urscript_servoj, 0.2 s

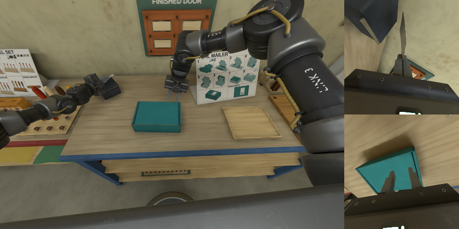R joints 107 4 -128 75 -48 27 0, 612 -60 141, 1 17 -99, -23 -96 -17, 36. L joints 71 45 -97 73 12 -9 11, 798 320 160, 92 -33 -21, 28 19 94, 0. Torso joints 750. Base. Camera 126 -7 619, 62 -6 -78, -9 -100 0
servoj([1.8759, 0.0748, -2.2262, 1.3168, -0.8343, 0.4787, 0.0083]) # right
rq_move(173) # right
servoj([1.2349, 0.7846, -1.6912, 1.2715, 0.2145, -0.1534, 0.1858]) # left
rq_move(254) # left
set_torso([0.750])
set_base([0.000, 0.000, 0.0000])

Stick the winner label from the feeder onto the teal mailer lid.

servoj([1.8713, 0.0835, -2.2133, 1.3135, -0.8465, 0.4692, -0.0360]) # right
set_base([0.000, 0.000, 0.0001])
